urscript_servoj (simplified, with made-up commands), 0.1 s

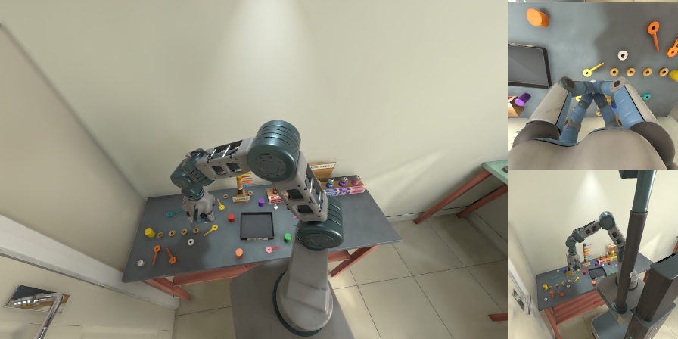R joints 32 -92 26 102 0 51 21, 398 256 136, 0 0 -100, 77 64 1, 0, tips 0 -10 157, 11 0 157, 0 10 158, -9 0 157. Torso joints 577. Base. Camera 17 145 788, 66 -16 -73, -23 -97 0
servoj([0.5540, -1.6067, 0.4573, 1.7869, 0.0024, 0.8915, 0.3606])
rq_move(254)
set_thumb([0.000, -0.010, 0.157])
set_index([0.011, 0.000, 0.157])
set_middle([0.000, 0.010, 0.158])
set_ring([-0.009, 0.000, 0.157])
set_torso([0.577])
set_base([0.000, 0.000, 0.0000])

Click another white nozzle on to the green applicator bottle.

servoj([0.6663, -1.6469, 0.3636, 1.9299, -0.0024, 0.8501, 0.2927])
rq_move(255)
set_thumb([0.000, 0.011, 0.143])
set_index([-0.018, 0.000, 0.137])
set_middle([0.000, -0.022, 0.134])
set_ring([0.016, 0.000, 0.139])
set_base([0.000, 0.000, 0.0002])
